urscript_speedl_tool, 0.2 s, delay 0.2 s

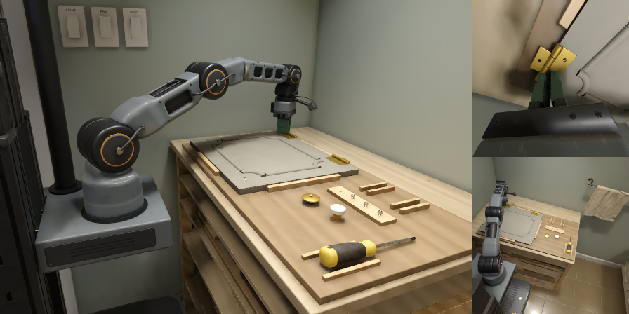R 174 310 1176, -1 100 -1, -42 -1 -91, 8. Base. Camera 362, 0 33 94, 100 -1 0

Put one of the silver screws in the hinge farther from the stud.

speedl(in_tool([0.000, 0.000, 0.000, 0.00, 0.00, 0.00]), a=5)
rq_move(194)
set_base([0.000, 0.000, 0.00])
